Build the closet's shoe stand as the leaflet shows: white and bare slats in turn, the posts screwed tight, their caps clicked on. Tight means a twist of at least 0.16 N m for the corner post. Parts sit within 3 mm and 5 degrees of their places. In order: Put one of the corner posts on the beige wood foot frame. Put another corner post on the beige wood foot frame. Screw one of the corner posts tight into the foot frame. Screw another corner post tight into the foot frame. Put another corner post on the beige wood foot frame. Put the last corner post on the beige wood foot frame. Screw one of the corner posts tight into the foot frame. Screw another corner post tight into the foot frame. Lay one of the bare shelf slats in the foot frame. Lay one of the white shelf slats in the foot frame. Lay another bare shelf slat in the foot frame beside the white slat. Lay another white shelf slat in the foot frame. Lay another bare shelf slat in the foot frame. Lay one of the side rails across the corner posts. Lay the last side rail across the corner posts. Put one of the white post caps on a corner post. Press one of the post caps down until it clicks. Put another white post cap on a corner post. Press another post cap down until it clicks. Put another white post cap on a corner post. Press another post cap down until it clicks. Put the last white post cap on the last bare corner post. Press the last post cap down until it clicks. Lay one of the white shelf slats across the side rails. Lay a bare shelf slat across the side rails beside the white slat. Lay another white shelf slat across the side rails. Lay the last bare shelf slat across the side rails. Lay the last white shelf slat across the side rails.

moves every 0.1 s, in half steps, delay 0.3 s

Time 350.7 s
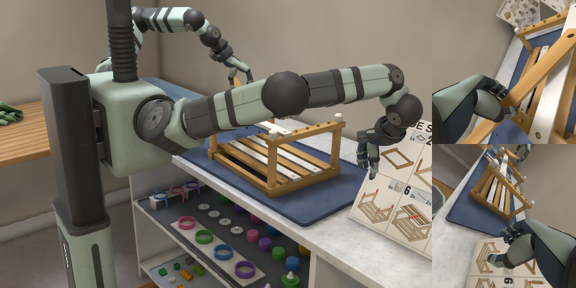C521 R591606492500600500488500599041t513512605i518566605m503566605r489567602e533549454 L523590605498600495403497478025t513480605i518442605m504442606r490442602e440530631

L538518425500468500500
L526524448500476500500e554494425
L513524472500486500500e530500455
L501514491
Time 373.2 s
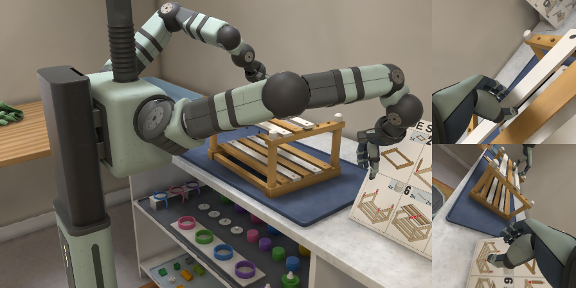C521 R591606492500600500488500599041t513512605i518566605m503566605r489567602e533549454 L544599588503600496415501447026t512481605i518444606m504443605r489443602e466529607

L497508501
hold
hold
hold
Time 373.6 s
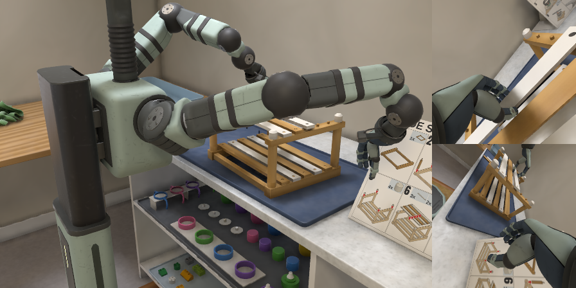C521 R591606492500600500488500599041t513512605i518566605m503566605r489567602e533549454 L544600588503600496415501447026t513481605i518444606m504443605r489443602e466530607

Lt501490498i499506498m500502499r500501500
Lt500498500i500501500m500501500r500501500
Lt500501500i500499500m500499500r500499500
hold
Lt500501500i500499500m500499500r500499500
Lt500501500i500499500m500499500r500498500
Lt500503500i500497500m500497500r500497500
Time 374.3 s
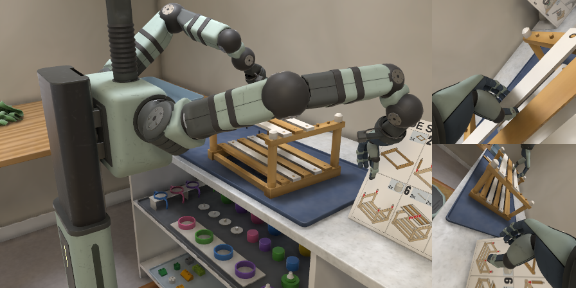C521 R591606492500600500488500599041t513512605i518566605m503566605r489567602e533549454 L544601588503600496415501447029t513482605i518442606m504442605r489442602e466530607

Lt500504500i500498500r500498500
Lt500505500
hold
Lt499505500
hold
L494498499t499505500
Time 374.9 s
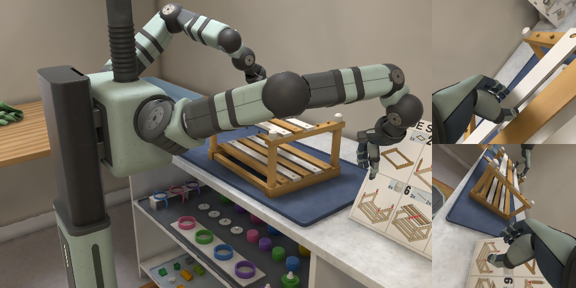C521 R591606492500600500488500599041t513512605i518566605m503566605r489567602e533549454 L544601588503600496415501447032t513484604i518440606m504439605r489439602e467530607

L494496499t499506500
hold
Lt499507500
L490494505500502500500
L479484518500510500500
L467472534500518500500t499507500
L454462551500526500500t499507500
